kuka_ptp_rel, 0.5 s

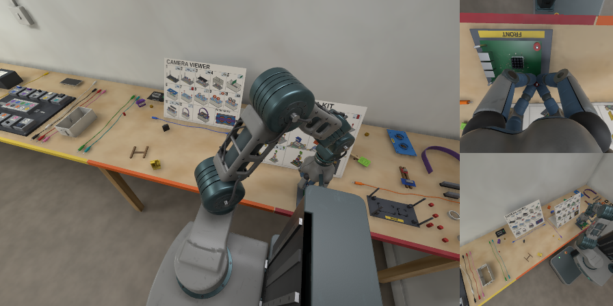R joints 89 55 22 114 0 44 -100, -227 -374 49, 0 0 -100, 72 -70 0, 7, tips 0 -13 156, 13 0 156, 0 13 156, -13 0 156. Torso joints 553. Base. Head -74 50. Camera -40 89 720, 17 -61 -77, -96 -27 0

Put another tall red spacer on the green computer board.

PTP_REL {A1 -0.01, A2 -0.01, A3 1.00, A4 0.17, A5 0.01, A6 -1.15, A7 0.01}
GRIP(0.0)
